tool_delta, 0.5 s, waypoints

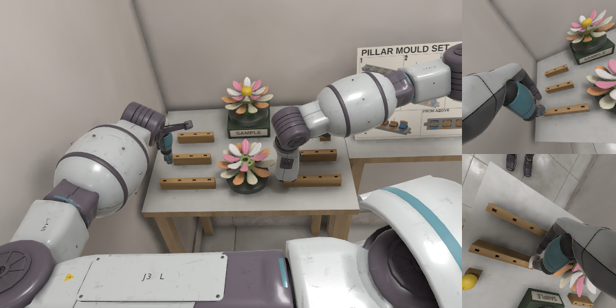R 81 870 784, 3 62 79, -22 77 -60, 5, tips 21 40 153, 24 76 155, 9 54 93. L -266 758 740, 0 100 0, 25 0 -97, 5, tips 21 -40 153, 24 -76 155, 8 -55 93. Base. Camera 928, -8 72 69, 99 11 0

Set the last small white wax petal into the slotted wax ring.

R500500507501500500495t500505500i501492500m500500500 L500500500500500500499t500500500i501501500m500501499 B500500500
